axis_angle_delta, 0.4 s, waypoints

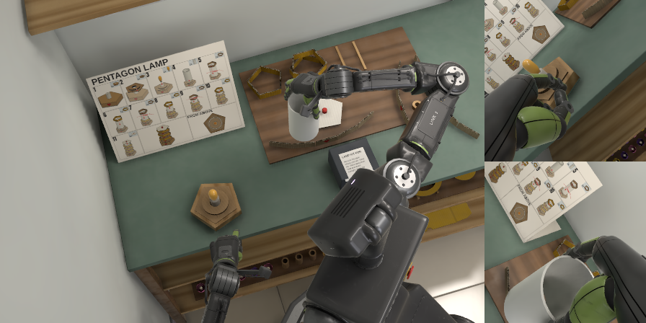R 363 -382 256, 1 -1 -100, 96 -27 1, 84, tips 15 -1 125, 24 99 126, 6 97 125, -10 42 56, -22 42 51. L 365 39 84, 7 -12 -99, -55 83 -14, 0, tips 32 -78 94, 29 -110 121, 6 -40 64, -10 -37 58, -22 -37 55. Base. Camera -68 450 1740, 30 -36 -88, -87 -48 -9

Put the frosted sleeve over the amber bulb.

right position: 6.9 13.7 2.4; rotation: 0.06 0.00 1.00 5.4; gripper: 6.9; thumb: 0.0 0.8 0.1; index: 0.0 -0.4 0.1; middle: 0.0 -0.4 0.0; ring: 0.0 0.0 0.0; little: 0.0 0.0 0.0
left position: 0.1 0.0 0.0; rotation: -0.94 0.34 -0.03 0.1; thumb: 0.1 0.0 0.0; index: 0.0 0.0 0.1; middle: 0.0 0.1 0.0; ring: 0.0 0.0 0.0; little: 0.0 0.0 0.0
base: 0.0 0.0 0.0
